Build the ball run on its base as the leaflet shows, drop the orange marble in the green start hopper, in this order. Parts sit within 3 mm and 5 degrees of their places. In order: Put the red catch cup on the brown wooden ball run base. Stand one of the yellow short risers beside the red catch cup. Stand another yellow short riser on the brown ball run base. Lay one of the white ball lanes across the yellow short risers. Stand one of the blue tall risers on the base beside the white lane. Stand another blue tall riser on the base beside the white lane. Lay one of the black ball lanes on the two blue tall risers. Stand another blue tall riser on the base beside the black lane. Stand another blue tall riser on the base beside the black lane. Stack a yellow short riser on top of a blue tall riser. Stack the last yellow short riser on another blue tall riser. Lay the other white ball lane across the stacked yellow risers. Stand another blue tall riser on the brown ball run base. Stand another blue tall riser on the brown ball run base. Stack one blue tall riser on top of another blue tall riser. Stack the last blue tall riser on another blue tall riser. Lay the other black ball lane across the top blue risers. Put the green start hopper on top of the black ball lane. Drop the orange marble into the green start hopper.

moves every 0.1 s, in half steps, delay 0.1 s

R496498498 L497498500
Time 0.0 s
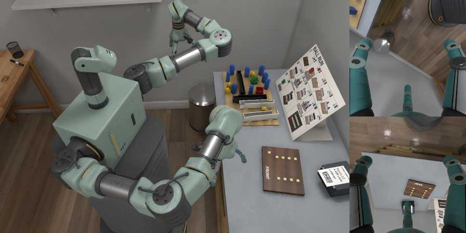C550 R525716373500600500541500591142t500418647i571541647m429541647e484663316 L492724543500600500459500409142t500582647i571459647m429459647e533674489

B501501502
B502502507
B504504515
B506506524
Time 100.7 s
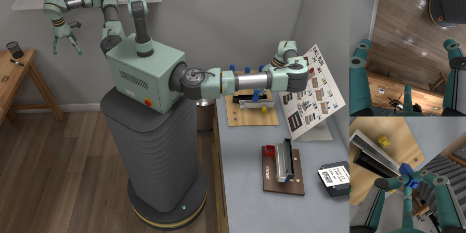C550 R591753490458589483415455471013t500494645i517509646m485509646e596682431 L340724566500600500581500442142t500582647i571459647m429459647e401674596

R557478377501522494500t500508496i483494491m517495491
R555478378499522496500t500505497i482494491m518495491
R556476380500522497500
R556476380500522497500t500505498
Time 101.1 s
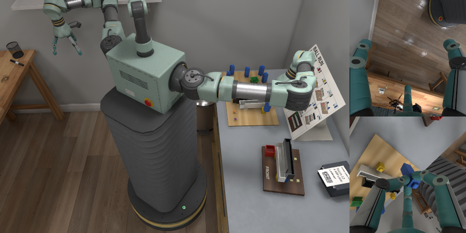C550 R600750471459591489411458481011t500496644i517509646m485509646e593683416 L340724566500600500581500442142t500582647i571459647m429459647e401674596

R558476379500522497500i481495491
R557476377500522497500
R555476378500522497500m519495491
R555478378499522498500t500504498
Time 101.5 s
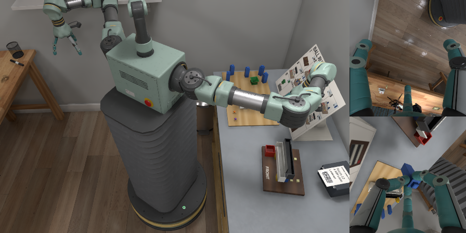C550 R610746451460591495409459493011t500496644i517509646m485509646e587686401 L340724566500600500581500442142t500582647i571459647m429459647e401674596

R556476380499522498500
R556480380500522500500i481495491
R550494385502522499500
R537518394500520500500
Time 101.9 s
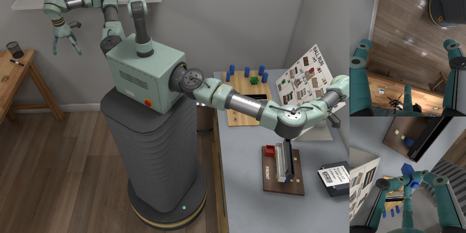C550 R620743430460592501409460506011t500496645i517509646m485509646e582689394 L340724566500600500581500442142t500582647i571459647m429459647e402674596

R508556430499514498500t500503498
R482590466i481496490m519495490
R464612494
R458614503
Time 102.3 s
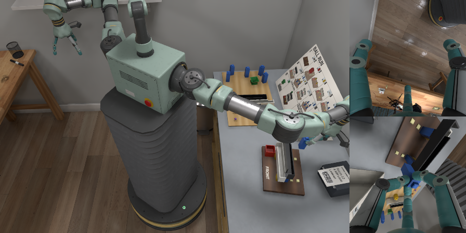C550 R623751416460592505410460514011t500496644i517509646m485509646e580691390 L340724566500600500581500442142t500582647i571459647m429459647e402674596

R463596507t500503499i481496491m519496491
R471572504
R482540503t500502499
hold
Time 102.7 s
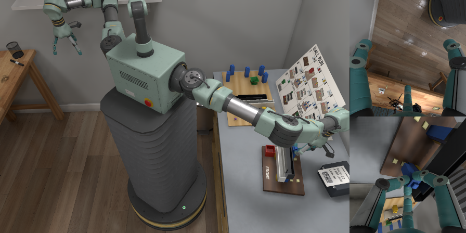C550 R617769417460592505410460514011t500496645i517509645m485509646e578693388 L340724566500600500581500442142t500582647i571459647m429459647e402674596

hold
Ri481497491
hold
hold
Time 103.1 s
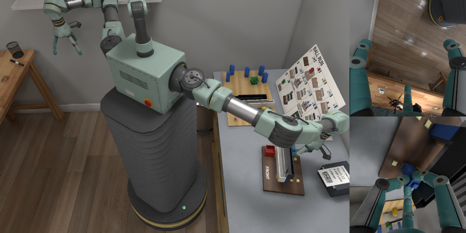C550 R616771417460592505409460515012t500496645i517509645m485509646e578694388 L340724566500600500581500441142t500582647i571459647m429459647e402674596

hold
R497496500t500501499
Rm520496490
hold
R497496500t500501500
hold
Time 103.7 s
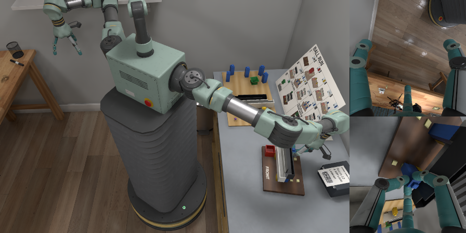C550 R616771417461592505409460514012t500495644i517509645m485509646e578694388 L340724566500600500581500442142t500582647i571459647m429459647e402674596

hold
R499496498502502493500e492494489
R499496498503502488500
R497498500503502488500
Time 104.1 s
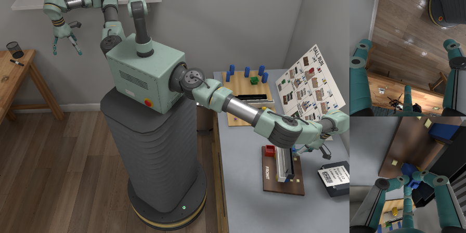C550 R616771417461592506409461515012t500495645i517509645m485509646e578694387 L340724566500600500581500442142t500582647i571459647m429459647e402674596

R496500501
R496502501
R497504500
R497506500
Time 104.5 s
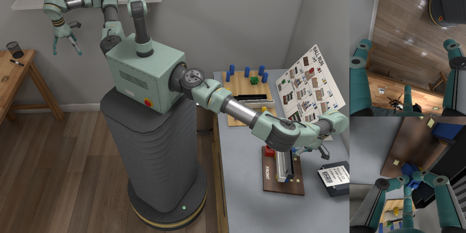C550 R616771417466594507407466515012t500495645i517509645m485509646e575694385 L340724566500600500581500442142t500582647i571459647m429459647e402674596

R499508498
R499508498
R498508497
R496506498
